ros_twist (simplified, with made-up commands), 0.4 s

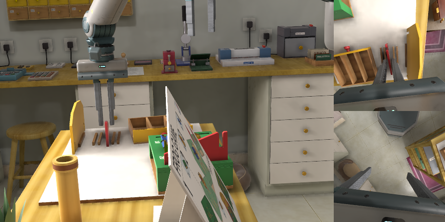R 600 -36 249, 0 0 -100, 0 100 0, 128. L 575 513 61, 0 0 -100, 75 66 0, 17. Base. Camera -270 1406 406, 56 -78 -26, -82 -57 -4

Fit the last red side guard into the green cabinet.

right_twist: {linear: {x: 0.000, y: 0.000, z: 0.000}, angular: {x: 0.00, y: 0.00, z: 0.00}}
right_gripper: {position: 0.128}
left_twist: {linear: {x: -0.001, y: 0.001, z: -0.043}, angular: {x: 0.00, y: 0.00, z: 0.00}}
left_gripper: {position: 0.018}
cmd_vel: {linear: {x: 0.000, y: 0.000}, angular: {z: 0.000}}
